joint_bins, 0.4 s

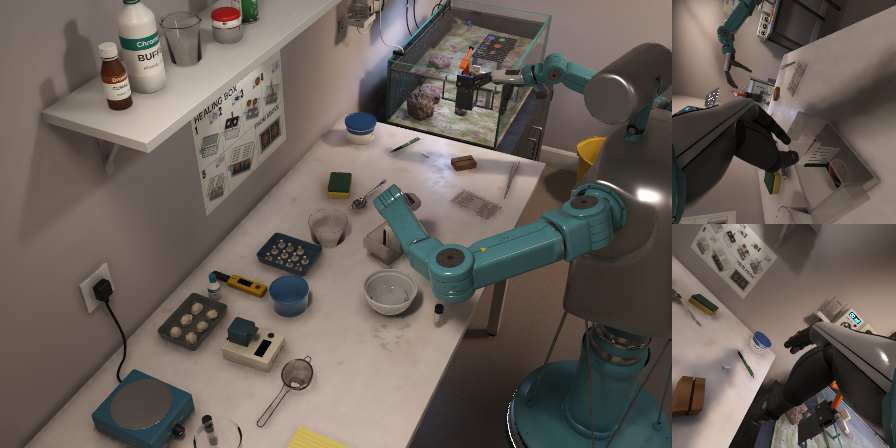R joints 48 61 -25 104 63 -45 8, 627 -333 197, 43 15 -89, 84 30 46, 96, tips 15 -12 123, 21 105 124, 4 106 125. L joints 83 60 -78 97 114 -46 -81, 567 219 114, 43 -14 -89, 8 99 -12, 6, tips 15 -32 124, 15 -62 125, 6 -43 74. Torso joints 213. Base. Camera -211 1447 1288, 48 -60 -63, -79 -62 -2

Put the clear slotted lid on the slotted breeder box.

131 127 122 129 147 124 108 249 128 132 129 128 125 129 128 124 128 130 133 127 131 123 134 149 13 128 128 128 128 128 128 128 128 128 128 128 128 128
